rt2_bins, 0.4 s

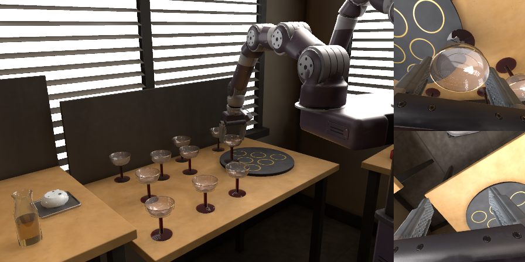R 382 -117 248, 1 0 -100, 0 100 0, 94. L 587 202 154, 16 2 -99, -6 100 1, 88. Base. Camera -666 801 597, 91 -32 -28, -34 -94 -2

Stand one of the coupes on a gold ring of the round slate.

0 128 128 128 128 128 128 0 166 65 126 128 127 96 52 128 128 128
